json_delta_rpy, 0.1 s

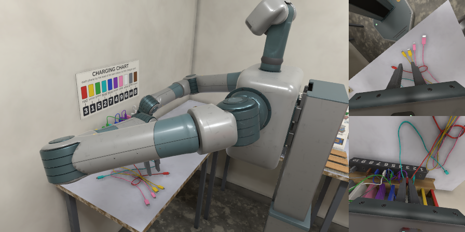R 648 1 107, 46 2 -89, -1 100 3, 7. L 415 116 98, 1 -25 -97, 45 86 -22, 30. Base. Camera -48 805 733, 44 -80 -41, -86 -50 6

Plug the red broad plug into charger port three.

{"right": {"position": {"x": 1.6, "y": -0.2, "z": -4.0}, "grip": 0.00}, "left": {"position": {"x": -8.3, "y": 3.0, "z": -7.3}, "rotation": {"roll": 2.7, "pitch": 0.4, "yaw": 2.9}, "grip": 0.30}}
